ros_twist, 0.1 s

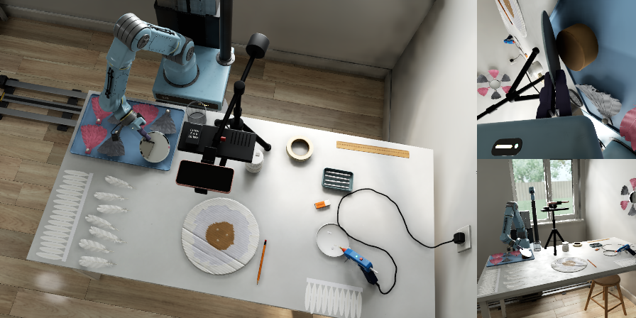R 464 -33 84, 39 72 -57, -27 -50 -82, 3. Base. Camera 1146 403 1617, -40 -4 -92, -18 98 4

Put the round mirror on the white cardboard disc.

twist: {linear: {x: 0.008, y: 0.009, z: 0.016}, angular: {x: 0.00, y: 0.00, z: 0.00}}
gripper: {position: 0.003}
cmd_vel: {linear: {x: 0.000, y: 0.000}, angular: {z: 0.00}}
